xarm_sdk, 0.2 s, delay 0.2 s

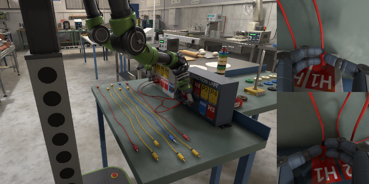R 510 -91 841, 15 16 -98, -11 98 14, 4, tips 0 -10 126, 12 11 130, -12 11 131. L 508 314 843, 15 -16 -98, 14 98 -14, 4, tips 0 10 126, 12 -10 130, -12 -11 131. Base. Camera -60 -850 1280, 35 86 -37, 92 -38 -1
right.set_servo_cartesian([509.6, -91.1, 840.7, 171.9, 9.6, -174.8])
right.set_gripper_position(29)
right.move_thumb(0.0, -10.4, 126.4)
right.move_index(11.5, 10.9, 130.1)
right.move_middle(-11.5, 11.2, 130.6)
left.set_servo_cartesian([508.1, 313.8, 842.7, -171.9, 9.5, 173.2])
left.set_gripper_position(24)
left.move_thumb(0.0, 10.1, 126.0)
left.move_index(11.5, -10.2, 129.7)
left.move_middle(-11.5, -10.9, 130.9)
base.move(0.0, 0.0, 0.0)

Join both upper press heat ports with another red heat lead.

right.set_servo_cartesian([524.8, -90.3, 841.3, 171.9, 9.6, -174.9])
right.set_gripper_position(0)
right.move_thumb(0.0, 3.7, 116.3)
right.move_index(11.5, -2.9, 121.3)
right.move_middle(-11.5, -3.7, 121.6)
left.set_servo_cartesian([523.2, 314.0, 842.6, -171.9, 9.6, 173.2])
left.set_gripper_position(0)
left.move_thumb(0.0, -2.9, 117.9)
left.move_index(11.5, 1.4, 122.8)
left.move_middle(-11.5, 3.1, 121.9)
base.move(-0.1, 0.0, 0.0)
